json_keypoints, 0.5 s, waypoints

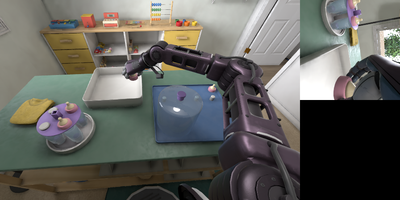R 604 -154 194, 58 -8 -81, 13 99 0, 40, tips 13 13 105, 17 65 105, 3 65 106, -11 59 102, -23 60 91. Base. Head -24 47. Camera 124 -35 544, 62 -27 -73, -40 -92 0
{"arm": {"points": [533.7, -144.4, 290.8, 599.8, -183.2, 193.7, 607.4, -123.9, 193.7], "thumb": [12.6, 12.7, 104.6], "index": [17.2, 64.8, 105.5], "middle": [3.1, 65.4, 105.5], "ring": [-10.8, 59.2, 102.3], "little": [-22.7, 60.3, 91.4]}, "base": [0.0, 0.0, 0.000], "head": [-0.413, 0.822]}

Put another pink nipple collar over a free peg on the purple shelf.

{"arm": {"points": [495.1, 28.7, 316.9, 567.4, 14.1, 219.7, 562.8, 58.7, 219.9], "thumb": [13.0, 23.3, 103.4], "index": [17.3, 57.9, 104.8], "middle": [3.3, 61.8, 104.1], "ring": [-10.8, 59.9, 102.3], "little": [-22.7, 60.1, 91.4]}}
